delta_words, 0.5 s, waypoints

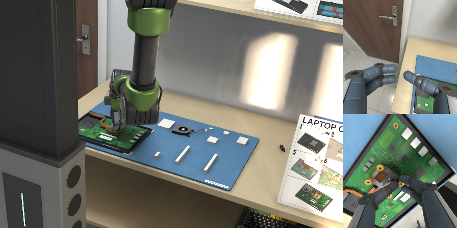R -143 955 1647, 2 100 -4, 40 -4 -92, 2, tips 0 -11 145, 12 8 146, -12 9 146. L -411 702 1785, 16 68 71, 97 2 -24, 12, tips 0 15 129, 12 -14 130, -12 -14 131. Base. Camera 1854, 3 47 88, 100 -7 0

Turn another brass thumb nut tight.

R up 3 near 2 ccw 59 tipright 1 open 9t500496501i500506500m500504501 L right 0t500499500i500500500m500501500 B500500500
